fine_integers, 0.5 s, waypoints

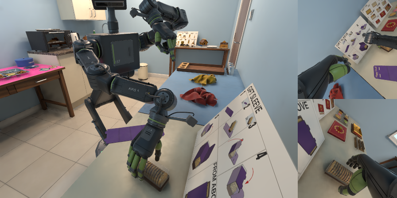R 652 -335 819, -1 0 -100, 9 -100 0, 71, tips 15 4 124, 21 90 125, 4 90 125, -12 91 122, -28 93 108. L 466 -49 1104, 0 0 -100, -100 0 0, 0, tips 34 -81 95, 28 -109 123, 6 -40 67, -10 -36 65, -21 -37 64. Base. Camera 893 -571 1232, -63 63 -45, 71 70 -2
65156,-33454,81945,-31366,-1457,115,7143,1501,389,12418,2091,9043,12521,411,9023,12524,-1235,9126,12162,-2790,9253,10790,46578,-4893,110375,-22213,22210,42,0,3402,-8091,9451,2845,-10931,12279,575,-3988,6746,-970,-3643,6550,-2136,-3677,6417,0,0,0

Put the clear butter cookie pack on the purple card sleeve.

65164,-33449,81938,-31365,-1458,114,4392,1508,1834,12422,2088,7553,12523,412,7679,12528,-1234,7759,12163,-2790,7653,10890,46692,-5038,109674,-21995,22587,5,0,3217,-7817,9414,2855,-10949,12184,574,-3988,6346,-997,-3810,5905,-2168,-3786,5455,-16,-14,-2
